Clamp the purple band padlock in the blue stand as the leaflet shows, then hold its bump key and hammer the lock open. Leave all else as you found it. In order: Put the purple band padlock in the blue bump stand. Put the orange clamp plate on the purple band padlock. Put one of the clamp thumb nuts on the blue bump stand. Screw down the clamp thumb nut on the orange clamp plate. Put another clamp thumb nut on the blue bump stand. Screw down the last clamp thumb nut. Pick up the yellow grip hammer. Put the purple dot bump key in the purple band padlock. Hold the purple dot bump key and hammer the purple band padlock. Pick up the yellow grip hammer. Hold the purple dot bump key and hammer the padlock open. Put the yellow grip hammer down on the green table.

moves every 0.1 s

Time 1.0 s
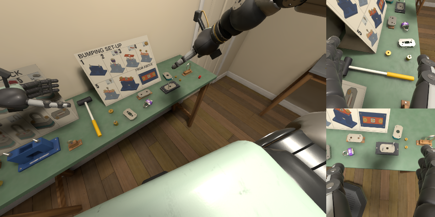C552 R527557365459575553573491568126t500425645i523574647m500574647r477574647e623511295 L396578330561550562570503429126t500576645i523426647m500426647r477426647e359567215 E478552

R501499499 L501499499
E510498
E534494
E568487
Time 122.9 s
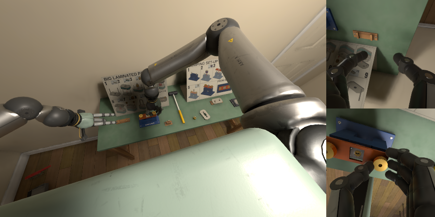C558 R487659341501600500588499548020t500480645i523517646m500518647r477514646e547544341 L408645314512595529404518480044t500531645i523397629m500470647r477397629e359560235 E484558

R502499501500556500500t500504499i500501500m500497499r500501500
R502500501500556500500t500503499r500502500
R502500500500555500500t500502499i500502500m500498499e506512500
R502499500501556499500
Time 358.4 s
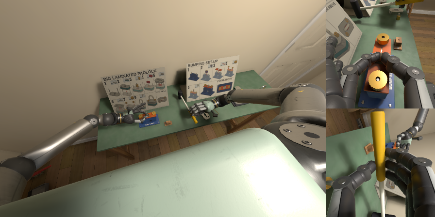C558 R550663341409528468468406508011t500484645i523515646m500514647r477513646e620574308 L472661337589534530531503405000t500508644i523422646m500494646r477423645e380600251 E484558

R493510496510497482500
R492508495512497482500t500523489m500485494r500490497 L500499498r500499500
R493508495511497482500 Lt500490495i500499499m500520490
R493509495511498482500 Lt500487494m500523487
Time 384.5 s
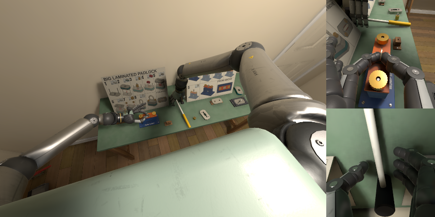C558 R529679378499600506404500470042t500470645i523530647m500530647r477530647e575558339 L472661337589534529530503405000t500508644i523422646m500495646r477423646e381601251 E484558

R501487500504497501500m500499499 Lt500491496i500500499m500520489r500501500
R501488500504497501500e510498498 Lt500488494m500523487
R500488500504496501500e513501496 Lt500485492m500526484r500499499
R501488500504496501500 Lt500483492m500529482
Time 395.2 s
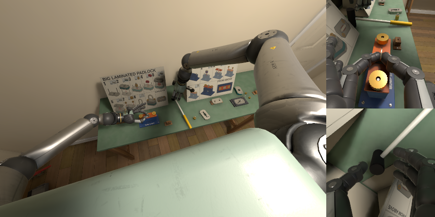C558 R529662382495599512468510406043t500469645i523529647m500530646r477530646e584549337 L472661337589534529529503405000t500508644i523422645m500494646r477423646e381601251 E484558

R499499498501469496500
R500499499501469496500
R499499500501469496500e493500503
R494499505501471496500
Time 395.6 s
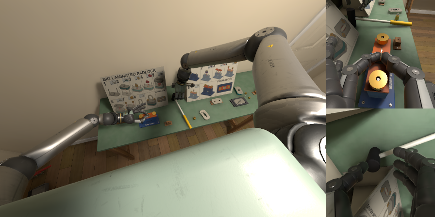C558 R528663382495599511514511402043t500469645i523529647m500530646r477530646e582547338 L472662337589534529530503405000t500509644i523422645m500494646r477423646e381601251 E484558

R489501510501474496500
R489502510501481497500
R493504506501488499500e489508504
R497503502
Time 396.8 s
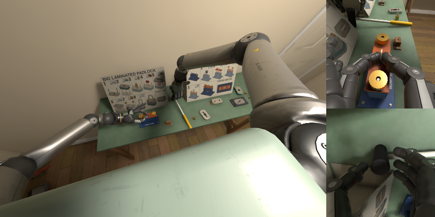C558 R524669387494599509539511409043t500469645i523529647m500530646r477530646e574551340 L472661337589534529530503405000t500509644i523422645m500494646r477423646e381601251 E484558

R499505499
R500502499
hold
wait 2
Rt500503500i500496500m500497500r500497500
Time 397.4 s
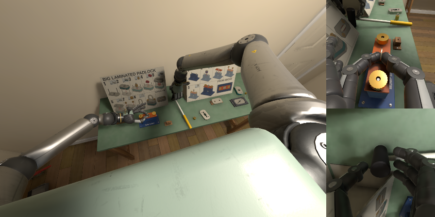C558 R524670387494599509539511409043t500469645i523529647m500530646r477530646e574553340 L473661337589534529530503405000t500509644i523422645m500494646r477423646e381601251 E484558

Rt500505500i500495500m500496500r500495500
Ri500495500m500496500
Rt500505500i500495500m500496500r500495500
Rt500505500i500495500m500496500r500495500
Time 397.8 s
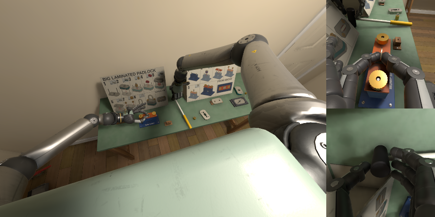C558 R524670387494599509539511409034t500473645i523524647m500526646r477525646e574553340 L473661337589534529530503405000t500509644i523422645m500494646r477423646e381601251 E484558

Ri500495500m500496500
Rt500499500i500495500m500496500r500496500
Rt500499500i500495500m500501500r500496500
Ri500495500m500501500r500496500
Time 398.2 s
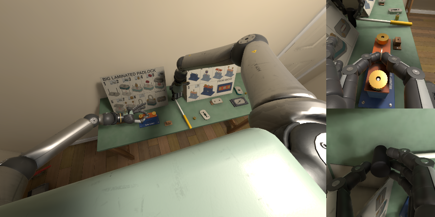C558 R524670387494599509539511409031t500474645i523518647m500524647r477520646e574553340 L473661337589534529530503405000t500509644i523422645m500494646r477423646e381601251 E484558

Ri500495500r500496500
Ri500495500r500496500
Ri500495500r500496500
Ri500495500r500496500
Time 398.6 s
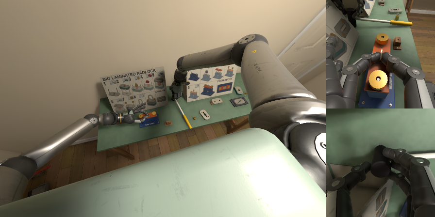C558 R524670387494599509539511409032t500474645i523512647m500525647r477515646e574553340 L473661337589534529530503405000t500509644i523422645m500494646r477423646e381601251 E484558

Ri500495500r500496500
Ri500495500r500495500
Ri500495500r500495500
Rr500495500
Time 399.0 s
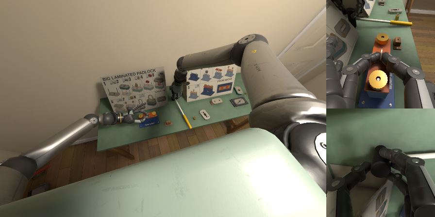C558 R524670387494599509539511409032t500474645i523507647m500525647r477510647e574553340 L473661337589534529530503405000t500509644i523422645m500494646r477423646e381601251 E484558

Rr500495500
Rr500495500
Rt500509498i500495498m500495499r500497498
Rt500518494i500491496m500491498r500494496
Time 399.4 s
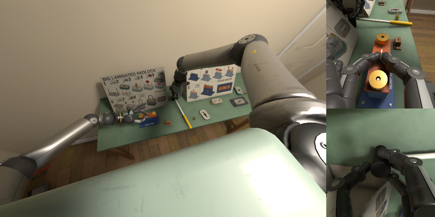C558 R524670387494599509539511409031t500475645i523504647m500524646r477505646e574553340 L473661337589534529530503405000t500509644i523422645m500494646r477423646e381601251 E484558

Rt500524491i500488494m500487497r500491495
Rt500521491m500486496
Ri500495498m500482495r500493497
Rt500519492i500499501m500479494r500496499
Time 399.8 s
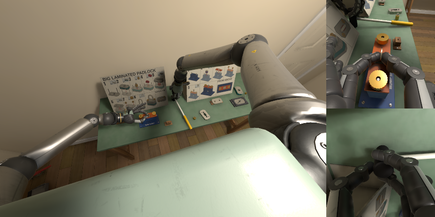C558 R524670387494599509539511409027t500481643i523495642m500526647r477499643e574553340 L473661337589534529530503405000t500509644i523422645m500494646r477423646e381601251 E484558

Ri500501502
Ri500500501m500478493r500498500
Ri500498500m500477493
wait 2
R500495498
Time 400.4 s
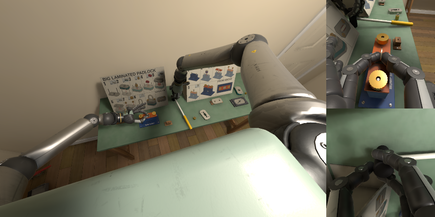C558 R524670387494599509539511409027t500481644i523495644m500526647r477498643e574553340 L473661337589534529530503405000t500509644i523422645m500494646r477423646e381601251 E484558

R500491498
R500485499
R500481499
R500477499i500500499m500476492r500499500
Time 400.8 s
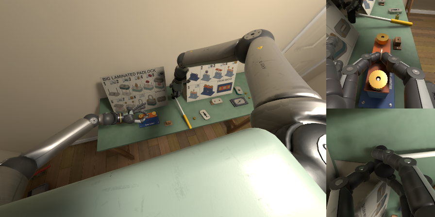C558 R524663387494599510539511409026t500482643i523495644m500527647r477499644e575549339 L473661337589534529530503405000t500509644i523422645m500494646r477423646e381601251 E484558

R500478499
R500485499
hold
Rm500474490
hold
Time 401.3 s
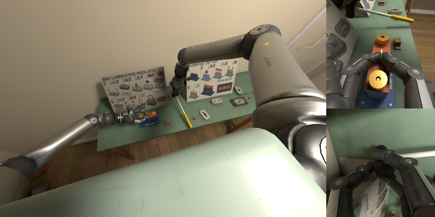C558 R524659387493599510539511409026t500483643i523496644m500527647r477499644e577546339 L473661337589534529530503405000t500509644i523422645m500494646r477423646e381601251 E484558

R500498498
R501492492i500500501
R503485486
R505480481
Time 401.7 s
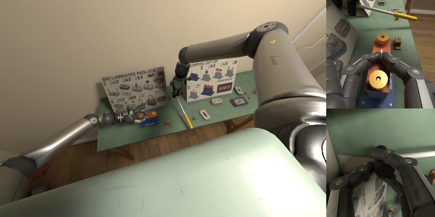C558 R525655383494599510539511409026t500483643i523496645m500527647r477499644e580544338 L473661336589534529529503405000t500509644i523422645m500494646r477423646e381601251 E484558

R505477478
R505474474499499500500
R502472471499498499500
R494473469498495498500e504481496
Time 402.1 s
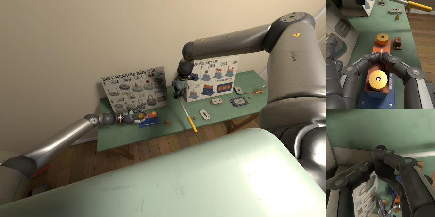C558 R525644372494599509541511410026t500483643i523496645m500527647r477499644e588538335 L472661337589534529530503405000t500509644i523422645m500494646r477423646e381601251 E484558

R485476469497491498500
R477480471495488498500m500473490r500499500 Lt500490496m500520490
R472484473495487497500 Lt500487494m500523487
R471487474495486497500 Lt500485493m500526485
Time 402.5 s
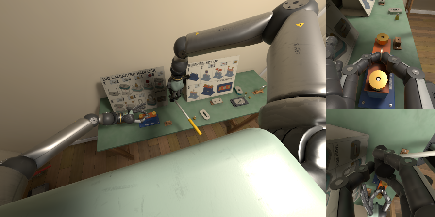C558 R516636360496600503557504418026t500483643i523496645m500527647r477499645e583531336 L472661337589534529529503405000t500508644i523422645m500495646r477423646e381601251 E484558

R470487474495485497500 Lt500486493m500524486
R470487474495485497500 Lt500492496m500516492
R469487474495486497500e463491505
R468490476496488497500e462492504
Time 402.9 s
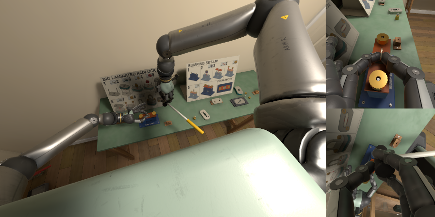C558 R502631349501600495573496432026t500483643i523496645m500527647r477499645e569528338 L473661337589534529530503405000t500509644i523422645m500495646r477423646e381601251 E484558

R467493479497490498500i500501500m500473489r500499500e461494502
R467496483497493499500
R468498487 Lt500490496m500518491
R472501491499499500500
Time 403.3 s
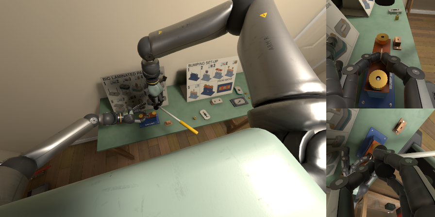C558 R488630343503600493579493439026t500483643i523497645m500527647r477499645e555526339 L473661337589534529530503405000t500509644i523422645m500495647r477423646e381601251 E484558

R474502492 Lt500488495m500521489
R478502494 Lt500492496m500516492
R482501494
R485501495i500502502r500501500 Lt500491496m500518491
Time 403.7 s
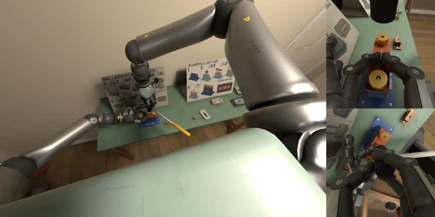C558 R478631341503600492579493439026t500483643i523497645m500527647r477499645e545528338 L473661337589534529530503405000t500509644i523422645m500494647r477423646e381601251 E484558

R489500496 Lt500492496m500516492
R495499497 Lt500490496m500518491
R499499499i500500499 Lt500488494m500521488
Lt500486493m500524486
Lt500488494m500522487
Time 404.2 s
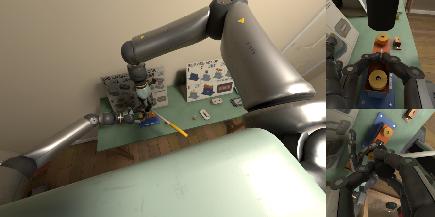C558 R476631340503600492579493439026t500483643i523497645m500527647r477500645e542529338 L473661337589534529530503405000t500508644i523422645m500495646r477423646e381601251 E484558

Rt500516493i500501501 Lt500492497m500516492
hold
R502499498 Lt500492496
hold
R502498499 Lt500490496m500518491
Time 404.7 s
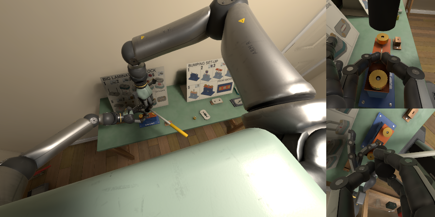C558 R476632340503600492579493439026t500483643i523497645m500527647r477500645e542529338 L473661337589534529530503405000t500509644i523422645m500494647r477423646e381601251 E484558

Lt500488494m500521488
Lt500492496m500516492
R501499499500500499500
R500495499500500498500 L501499499500498500500
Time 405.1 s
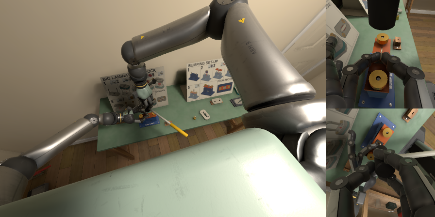C558 R476631340503600492579493439026t500483643i523497645m500527647r477500645e542529338 L473661337589534529530503405000t500509644i523422645m500494647r477423646e381601251 E484558

R499487498500499496500 L501499498500496500500
R498481498500499496500 L501499498500496500500
R499477499
R501484499 L501500499501505500500
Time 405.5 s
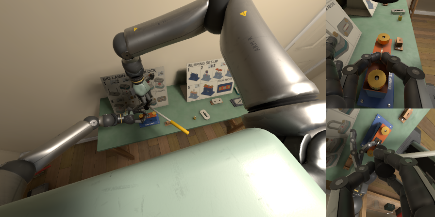C558 R475623340507599493579490440026t500483643i523497645m500527647r477500645e539524337 L473661337588534532533503406000t500509644i523422646m500494647r477423646e381602249 E484558

R502495499 L501500502501516500500t500490496m500518491
R502510500 L501499502500517500500t500488494m500521488
R502524500 L500499501499509500500t500486493m500525486
R502543498i500501501r500501501 Lt500492496m500516492
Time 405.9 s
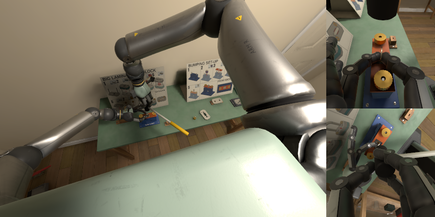C558 R475631340507599492579490440026t500483643i523497645m500527647r477500645e538527336 L472661337593534516516503401000t500509644i523422646m500495646r477423646e383598259 E484558

R502561497e489537505
R502537498
R501479499 Lt500490496m500518491
R499453500t500516493i500491494m500480496r500493496 L501499499500503500500t500491496m500516492
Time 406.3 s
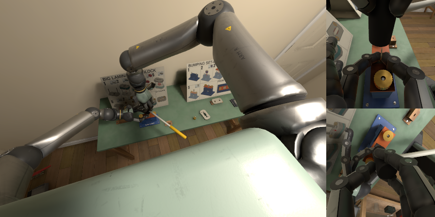C558 R475636340507599493579490440026t500484643i523498646m500529647r477501646e536533338 L473661337593534516516503401000t500509644i523422646m500495647r477423646e384598259 E484558

R500467499 L501499500500508501500t500490496m500517491
L501499501500508501500t500491496m500516492
Rt500517492i500498499m500478494r500496498 L501499500500504500500
L501499499
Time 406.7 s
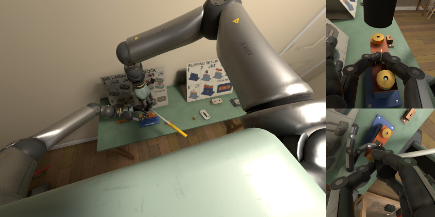C558 R475631340507599493579490440027t500484643i523494643m500529648r477498643e537528337 L472661337594534508507503400000t500509644i523422646m500495647r477423646e386596265 E484558

R501498498
hold
hold
R501494500496499494500i500499500r500498499 L502500496500485500500e488511469
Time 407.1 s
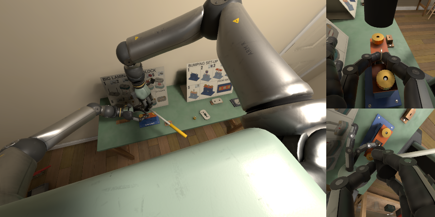C558 R475631340508599492579488440027t500484642i523495643m500529648r477498643e537528337 L473661338593534510510504401000t500510644i523422646m500495646r477423646e386596265 E484558

R500489500493499490500e468490488 L502500494500472500500
R497481498495499493500e475482487 L500498493500478500500t500489495m500516492
R499477498e490482491 L500499496500493500500t500487494m500519490
R503481500 L502500501500509500500t500486493m500525486
